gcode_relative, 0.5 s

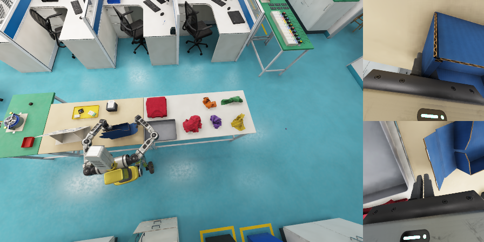R 478 -284 119, 2 21 -98, 16 97 21, 5. L 486 112 31, -48 2 -88, -4 -100 0, 9. Base. Camera -150 -611 1682, 32 -13 -94, -28 -96 4

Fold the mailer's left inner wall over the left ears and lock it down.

T1 G91 G1 X-1.1 Y-0.5 Z-67.0 A-0.1 B-0.9 C5.4 S7.3
T2 G91 G1 X0.0 Y0.0 Z0.0 A0.0 B0.0 C0.0 S7.1
